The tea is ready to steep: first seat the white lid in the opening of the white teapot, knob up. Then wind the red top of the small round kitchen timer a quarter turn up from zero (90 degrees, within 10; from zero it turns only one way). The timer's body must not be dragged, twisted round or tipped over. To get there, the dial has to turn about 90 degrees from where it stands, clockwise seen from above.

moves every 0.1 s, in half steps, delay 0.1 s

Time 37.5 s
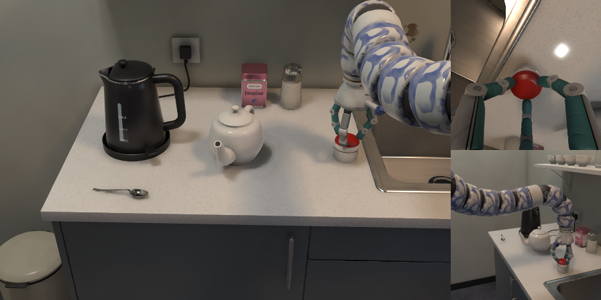C535 R578688539500600500400500501044t500471646i527515646m475517646e572610472

R501506496499566498500t500503499i493497498m505495498
R501506496497566499500
R501506496498566501500m504495499
R501506496500566500500
R500506494500564500500
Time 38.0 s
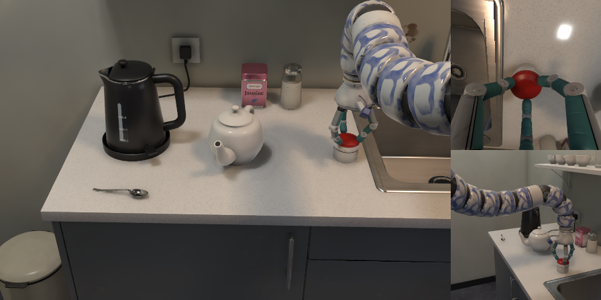C535 R578688539500600500411500545044t500471645i528514646m476516645e572611473

R500506494500556500500
R500506494500544500500
R500506494500528500500
Re505496503
hold
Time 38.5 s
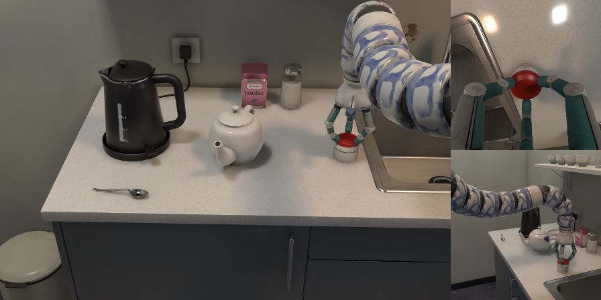C535 R578688539500600501432499574044t500470645i527514646m475516645e572611472

hold
hold
hold
R500498494t500501500i495499499m503497499
R500488494t500493501i504503501m494502501
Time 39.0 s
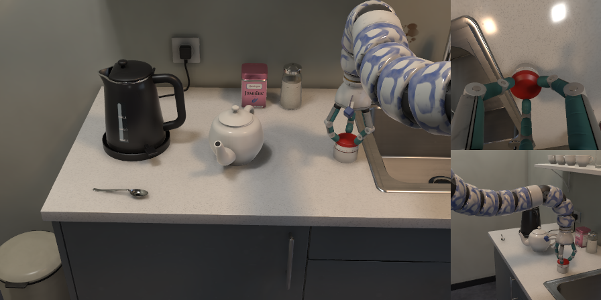C535 R578688539500600501434499575044t500470645i527514646m475516646e572610472

R499472496t500483501i513509501m485508501
R495454497t500480501i517510501m482510501
R484430508
R470414518t500494500
R449410536
